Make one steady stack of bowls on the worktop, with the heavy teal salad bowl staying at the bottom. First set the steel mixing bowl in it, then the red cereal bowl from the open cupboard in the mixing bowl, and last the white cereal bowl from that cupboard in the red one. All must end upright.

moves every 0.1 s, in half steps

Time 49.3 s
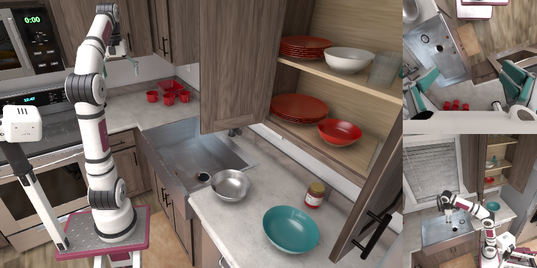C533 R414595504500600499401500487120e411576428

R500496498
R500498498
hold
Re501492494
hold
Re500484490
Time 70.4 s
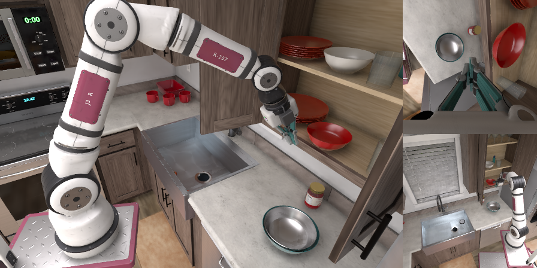C533 R567608402546588513584452524000e456523382

R537500522500498498500
R552500531
R557500534500498498500
R555502534501498496500
R552504531501498496500
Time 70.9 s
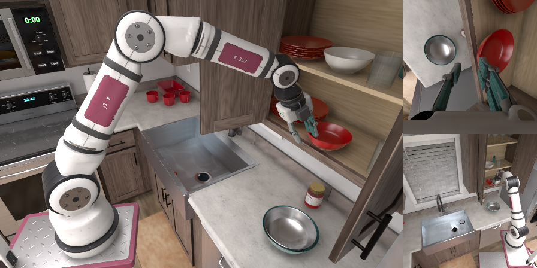C533 R581609410547587514583451525038e467530388

R544510526
R533518518
R523522510
R515522507
R508512503
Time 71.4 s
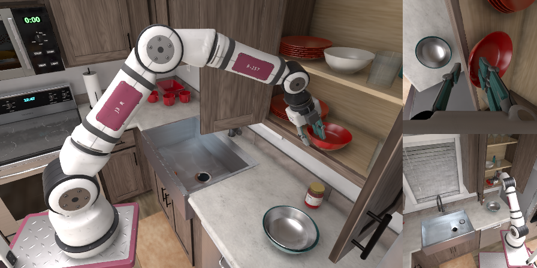C533 R589615414548587514583450525038e475537392

hold
hold
hold
R496498499500500500462
hold
hold
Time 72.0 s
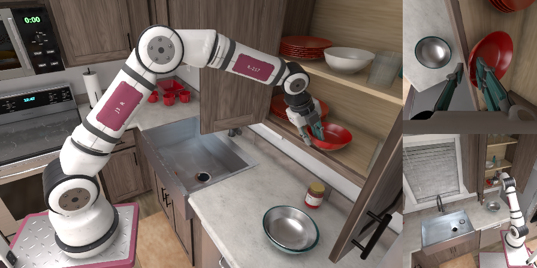C533 R589615414548587514583450525016e476538392

hold
hold
hold
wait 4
R498492500
hold
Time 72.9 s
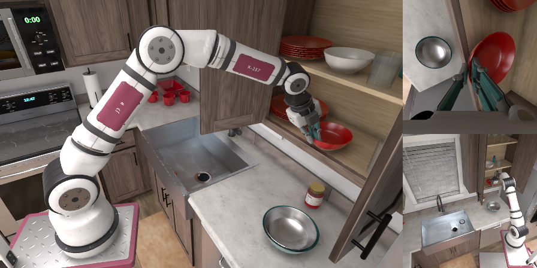C533 R589615414547587514583451525007e476538392

hold
hold
R498480502
R496466501
R496464499
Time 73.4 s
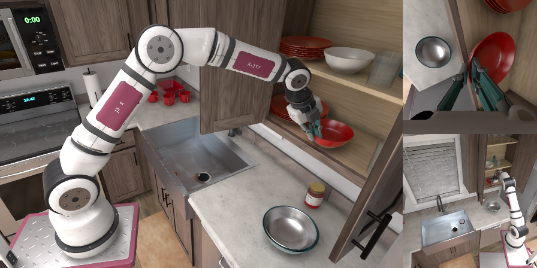C533 R589612414547587514583451525007e475537392

R496470499
R498478500
hold
hold
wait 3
R498498500
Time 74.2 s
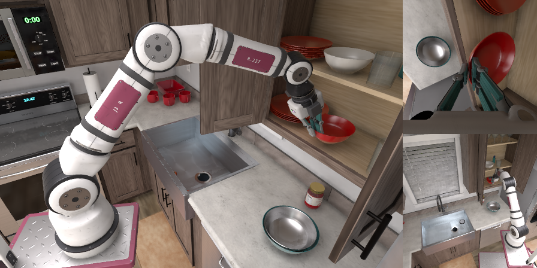C533 R589608414547587514583451525007e475536391

hold
R498496500
hold
R498494500501500496500
R494496499
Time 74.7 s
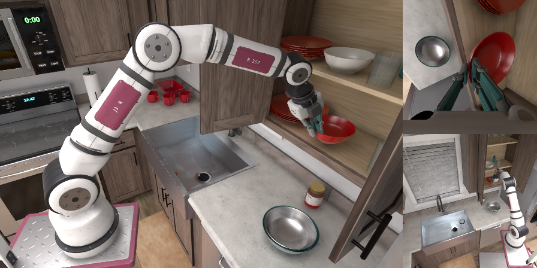C533 R589608414548586514583450525007e474536391

R475496490
R453494476500500500500
R427494461500502502500
R410496454499504504500
R403500451499504504500
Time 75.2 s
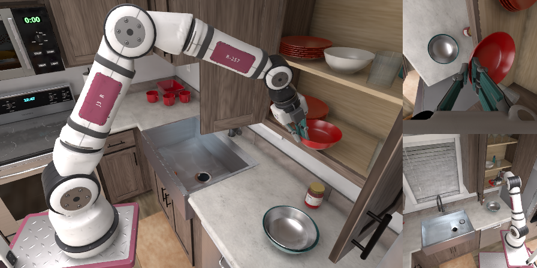C533 R572608405547587513584451524007e463527387

R405508449499504504500
R413530453499504504500
R424552457499504504500
R447576467499504504500
R471592477497504504500
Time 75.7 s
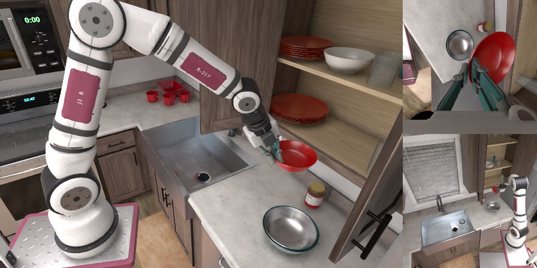C533 R553623394544589511586454521007e451520380

R490604486
R501604492500502502500e567530501
R509602495500502502500e576538497
R514600498500502502500
R522600504
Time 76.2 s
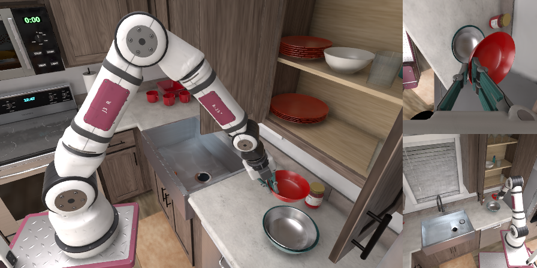C533 R556652393542590509588457520007e469529381

R530596503500500502500
R537596506
R541594511500500502500
R538592513
R534594512500500500500
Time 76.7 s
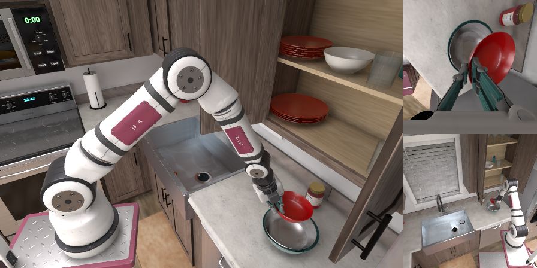C533 R566680395539592508589460520007e491548382

R527594507
R517590505
R506570503
R500548502
R500522500
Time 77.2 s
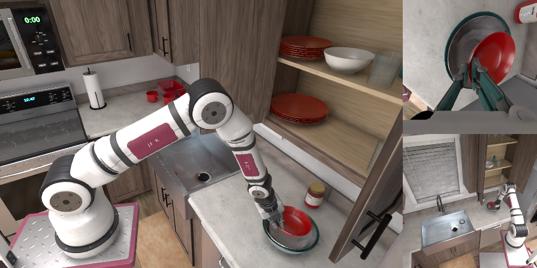C533 R569701396539592509590460520007e503566381

hold
hold
hold
R500514502499500504500
R500532502499500506500
R499534504499500504500
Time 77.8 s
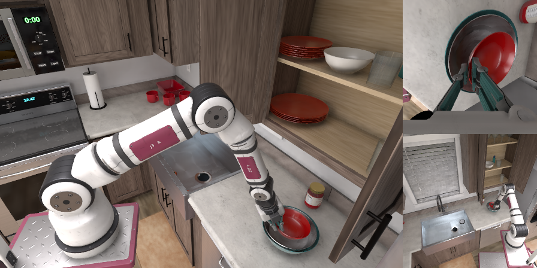C533 R569705396536593508591463520007e505570382

R498522500500500502500
R498518502
R498514502
R498508500
hold
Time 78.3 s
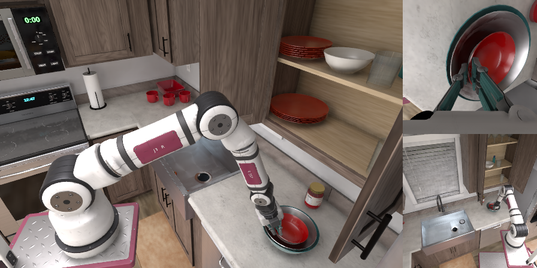C533 R569711396535593508591464521007e507575383

hold
hold
R500496500500500500510
R500496500500500500508
hold
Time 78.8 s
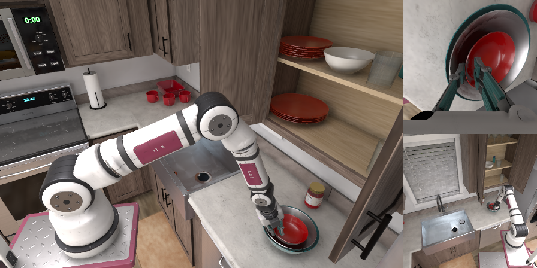C533 R569711396535593508591464521015e507575383

hold
hold
hold
R488468498
R480438497
R478414498
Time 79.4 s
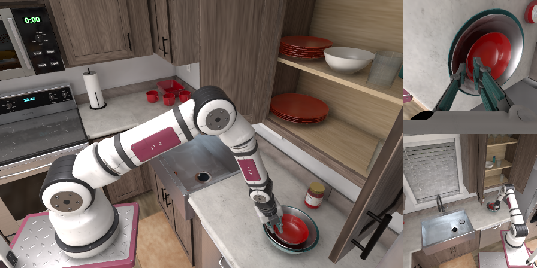C533 R568704396535593508591464521015e504569382

R479404503
R486396508501498496500
R492390513501496494500
R498388514501496494500
R499386518501496496500
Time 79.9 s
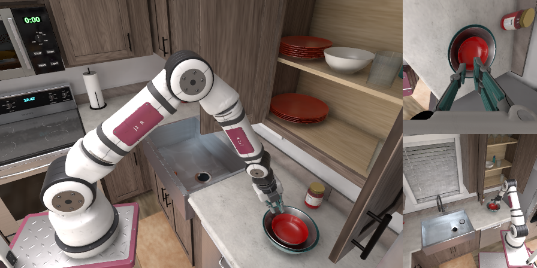C533 R565676398538592510589460522015e490548384

R501388518501498496500
R503388519501498494500
R503390517501496494500e441450502
R501388516501496494500
R501388516501498494500
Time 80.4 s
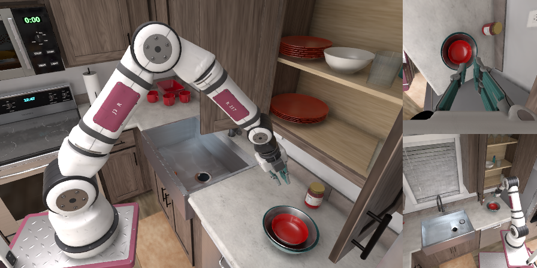C533 R566646403543590512586456524015e473534387

R501388520501498494500
R503388519503496494500
R503388517503496494500
R501390516501496494500
R501390518501496494500
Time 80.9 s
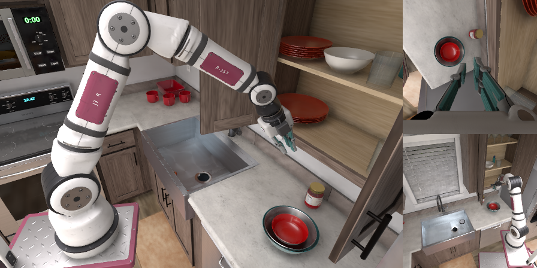C533 R567616408547587515583450526015e459525386

R503390517501498494500
R505388517501498496500
R505388519503496496500
R507388517503496494500
R509388520501498494500
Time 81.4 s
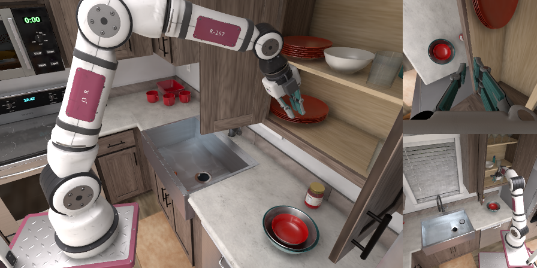C533 R569586412551584518580446528015e452521384

R513390520501498494500
R517390519503498494500
R521392520503498494500
R525396520503498492500
R529402521503498492500
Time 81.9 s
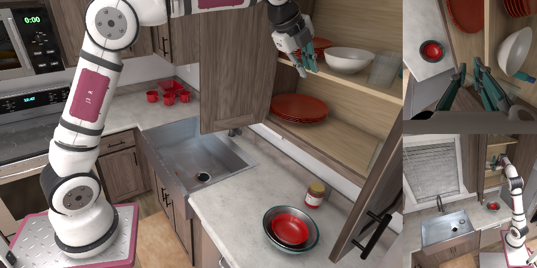C533 R574556418555581520576442528015e456524386

R530424515503498492500
R526448515
R515474507501500496500
R504490503
hold
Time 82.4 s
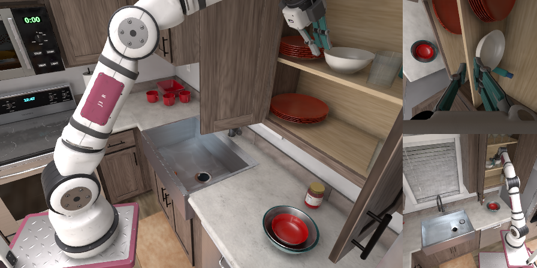C533 R580545421558579521574438528015e464528388

hold
R516504511500500500523
R533512520
R543520523
R541518521
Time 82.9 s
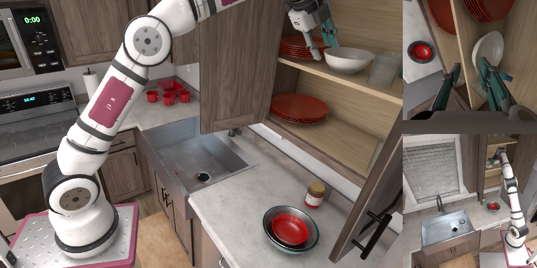C533 R586547424558579521574439528038e472534390

R535520518
R528522513
R521520510
R515516509
R507508505
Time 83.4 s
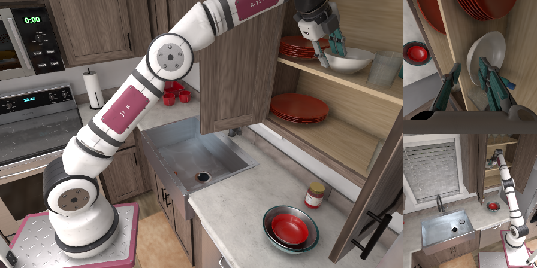C533 R593553427558579521574439528038e482543392

hold
hold
hold
R496496501500500500462
hold
hold
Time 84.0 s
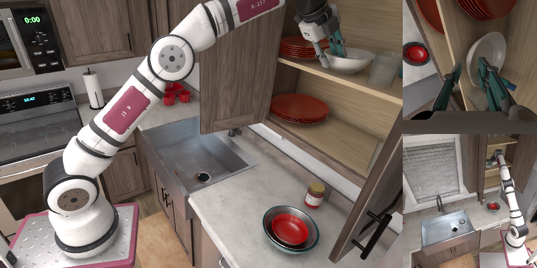C533 R594554428558579522574438528027e482543392

hold
R498496500
hold
hold
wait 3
R498492500
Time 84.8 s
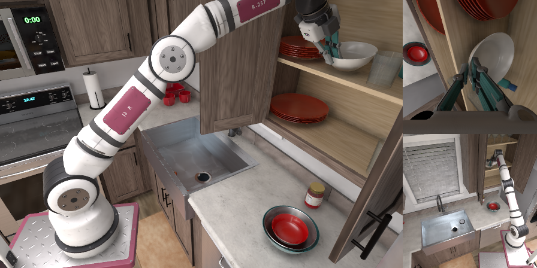C533 R594554428557579521574439528007e483543392

hold
hold
hold
R481478491
R463464481
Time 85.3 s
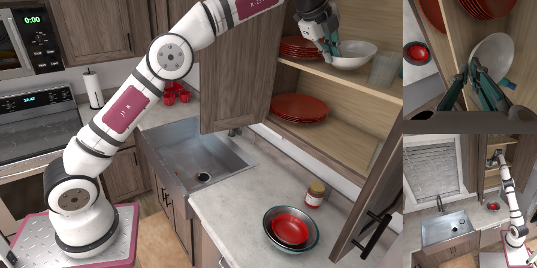C533 R592552426557579521574439528007e481542391

R440466472
R425482463500502502500
R410490454
R403494449497502504500
R400498446497502504500
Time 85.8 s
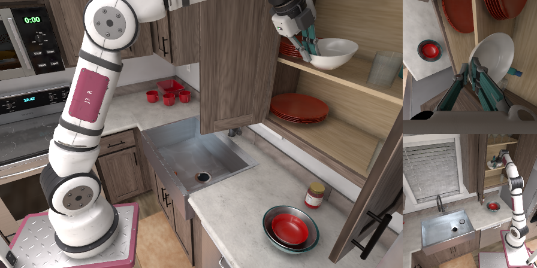C533 R570549415556580520576440527007e455523385

R400500446499504506500
R403512447499504506500
R409528448497504506500
R427554453497504506500
R452580461499504506500
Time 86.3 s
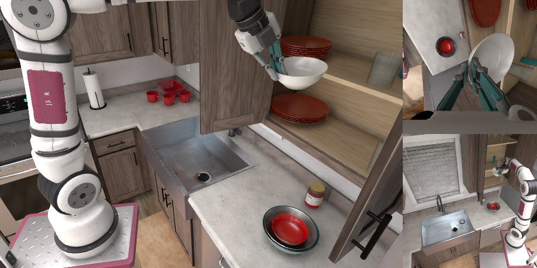C533 R547558401553583517579445525007e431513368

R476598472499504506500
R495604479497504504500
R505604485497504504500
R506604487499504504500
R507606485499504504500
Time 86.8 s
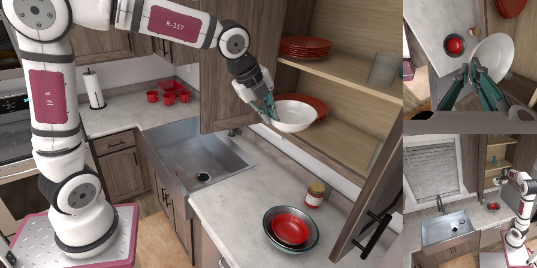C533 R546588396549586514583449523007e432514369

R507604485500504502500
R507604485500504502500e539510523
R506604487500504502500e547514524
R507606485499504504500e553518525
R506604487497504504500
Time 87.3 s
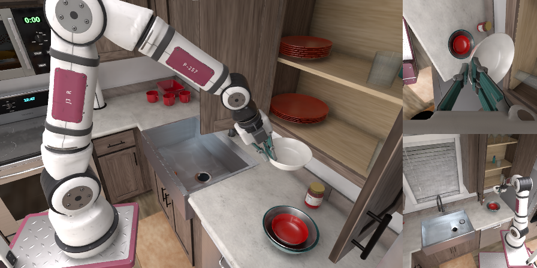C533 R548618392546588511586452520007e444517376

R507604485498504502500
R507604485500504502500
R510604488499504504500
R517604495
R524604502500500502500
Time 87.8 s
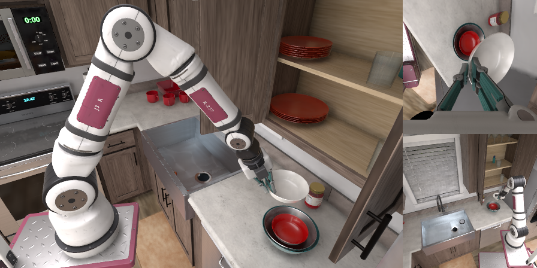C533 R552648389544590509588456518007e464526380

R531598507499500504500
R540594517499498504500
R547590524500498502500
R551590525500498502500
R548590526500498502500
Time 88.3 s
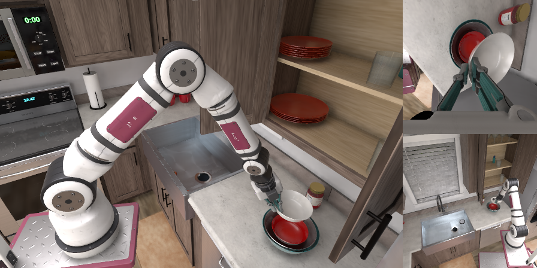C533 R564676394539592508590460520007e487545382

R537592522500498500500
R524594516
R513578508
R505558505
R500530502
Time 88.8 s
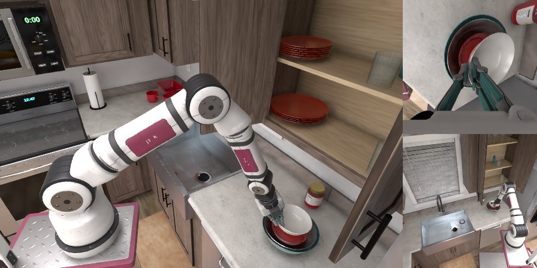C533 R569698396538592508590461521007e501564382

hold
hold
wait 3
R500496500
R500498500
hold
